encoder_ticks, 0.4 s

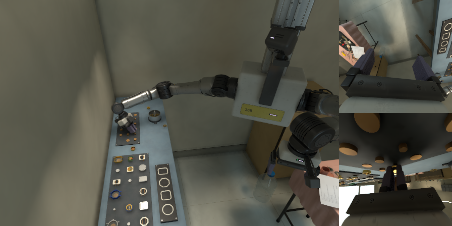R joints -29 69 32 60 103 -102 53, 245 -719 37, 6 58 -81, -100 4 -5, 9. L joints 117 16 -100 71 -65 97 -125, 580 62 386, 0 0 -100, 0 -100 0, 94. Torso joints 338. Camera 1078 -129 914, -74 -30 -60, -36 93 -1
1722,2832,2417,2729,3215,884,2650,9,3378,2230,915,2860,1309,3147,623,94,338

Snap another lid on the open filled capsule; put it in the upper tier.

1671,2859,2429,2929,3112,1011,2824,7,3378,2229,915,2859,1309,3147,622,94,338
